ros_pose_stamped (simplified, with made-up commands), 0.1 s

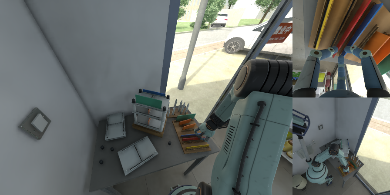R 276 -313 63, 14 -4 -99, 96 -23 14, 21, tips 0 -19 147, 16 9 147, -16 9 147. Base. Camera 52 183 747, 72 -24 -65, -31 -95 0
pose: {position: {x: 0.2757, y: -0.3131, z: 0.0635}, orientation: {x: 0.784, y: 0.617, z: 0.044, w: 0.057}}
gripper: {position: 0.0211}
thumb: {thumb_x: 0.0000, thumb_y: -0.0185, thumb_z: 0.1469}
index: {index_x: 0.0161, index_y: 0.0092, index_z: 0.1468}
middle: {middle_x: -0.0162, middle_y: 0.0092, middle_z: 0.1468}
base: {forward: 0.0000, left: 0.0000, turn_left: 0.000}

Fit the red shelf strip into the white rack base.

pose: {position: {x: 0.2765, y: -0.3081, z: 0.0605}, orientation: {x: 0.782, y: 0.618, z: 0.048, w: 0.064}}
gripper: {position: 0.0210}
thumb: {thumb_x: 0.0000, thumb_y: -0.0184, thumb_z: 0.1471}
index: {index_x: 0.0168, index_y: 0.0093, index_z: 0.1469}
middle: {middle_x: -0.0169, middle_y: 0.0092, middle_z: 0.1469}
base: {forward: -0.0001, left: 0.0000, turn_left: 0.000}
